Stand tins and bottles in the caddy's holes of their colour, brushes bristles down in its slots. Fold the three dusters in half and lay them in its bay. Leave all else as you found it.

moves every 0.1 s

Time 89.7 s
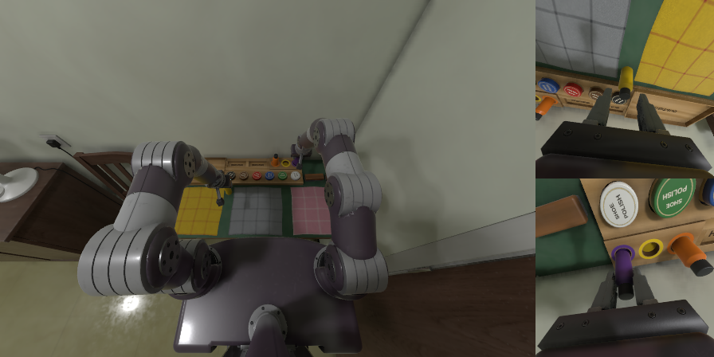C558 R540692405500592539400500500031e544586337 L452685359499593538400500498046e453571303 E500558

R500501498
hold
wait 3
R499499499
R499500499
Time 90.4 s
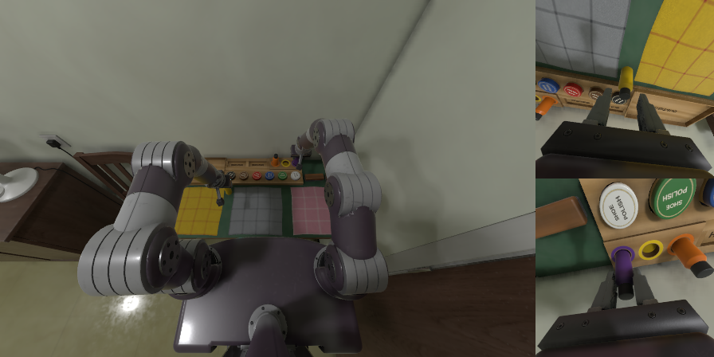C558 R540693405500592539400500500031e544587337 L452685359499593538400500498046e453571303 E500558

R500501499
R500502499
R500503499
R500504499
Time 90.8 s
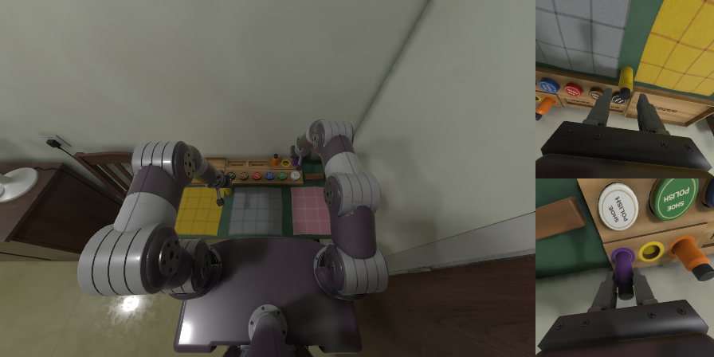C558 R540694405500592539400500500031e544588338 L452685359499593538400500498046e453571303 E500558

R500505499
R500505499
R500503499
R500502499
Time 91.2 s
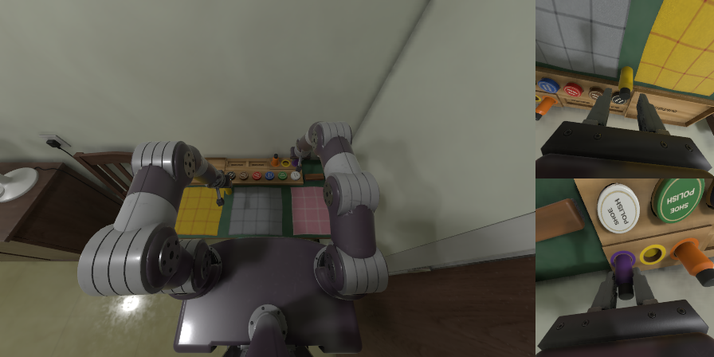C558 R540696405500592539400500500031e544590338 L452685359499593538400500498046e453571303 E500558

R500501498
hold
hold
R500500499
R500501499500500500512
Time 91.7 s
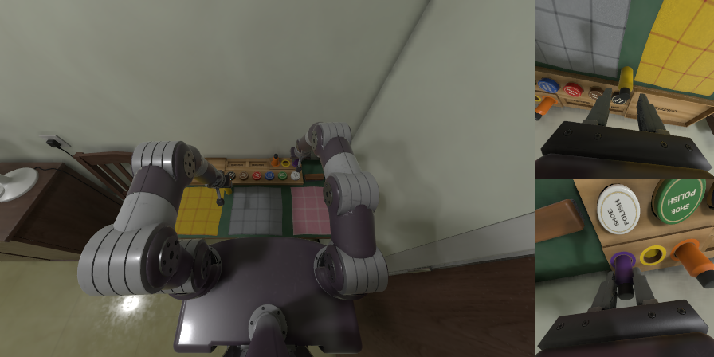C558 R540697405500592539400500500031e544590338 L452685359499593538400500498046e453571303 E500558

hold
hold
hold
R501499499
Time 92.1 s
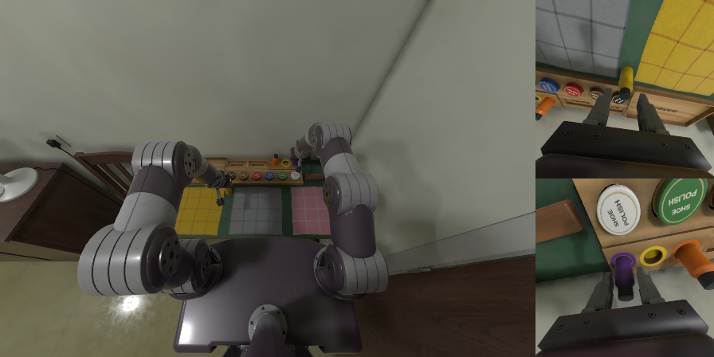C558 R540698405500592539400500500043e544591338 L452685359499593538400500498046e453571303 E500558

hold
R500499499
hold
hold
L500501500
